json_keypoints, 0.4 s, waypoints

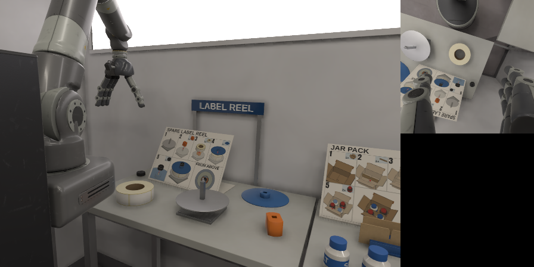R 607 168 420, 0 0 -100, 0 100 0, 152, tips 0 -92 176, 30 90 178, 0 90 178, -30 90 178. Base. Camera -383 -444 484, 95 26 -17, 26 -96 2
{"arm": {"points": [607.1, 168.0, 540.0, 607.0, 81.9, 420.0, 607.0, 254.2, 420.0], "thumb": [0.0, -92.4, 176.0], "index": [30.3, 90.2, 178.2], "middle": [0.0, 90.2, 178.2], "ring": [-30.3, 90.2, 178.2]}, "base": [0.0, 0.0, 0.000]}

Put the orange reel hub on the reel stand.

{"arm": {"points": [606.2, 168.0, 540.4, 606.2, 81.9, 420.4, 606.2, 254.2, 420.5], "middle": [0.0, 90.1, 178.2], "ring": [-30.3, 90.1, 178.2]}, "base": [94.1, 0.0, 0.000]}
